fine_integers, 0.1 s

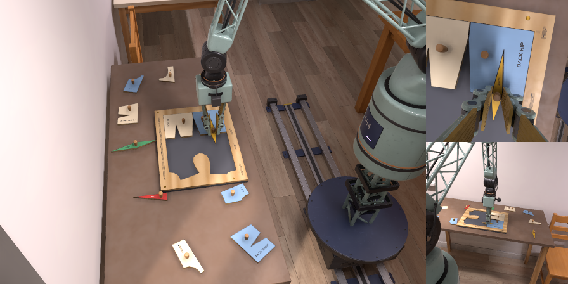R 715 -126 42, 0 0 -100, -100 -1 0, 21. Camera 879 925 1123, -10 -67 -74, -99 15 0
71497,-12560,4201,-22330,22084,-31,2103

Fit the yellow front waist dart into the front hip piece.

71495,-12560,4901,-22335,22083,-29,2673
